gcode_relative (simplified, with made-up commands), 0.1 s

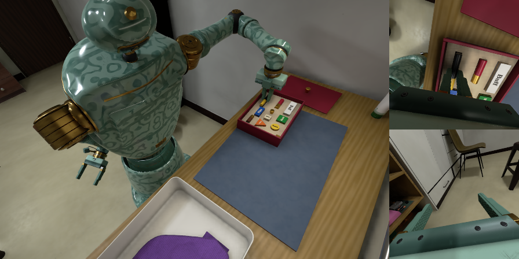R -132 -323 497, 36 -89 -28, -93 -36 -4, 110. L 404 436 798, 0 0 -100, 100 5 0, 13. Base. Camera 657 -242 1367, -50 45 -74, 74 67 -9

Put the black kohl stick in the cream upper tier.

T2 G91 G1 X0.0 Y-0.3 Z-1.1 A0.0 B0.0 C0.0 S8.4
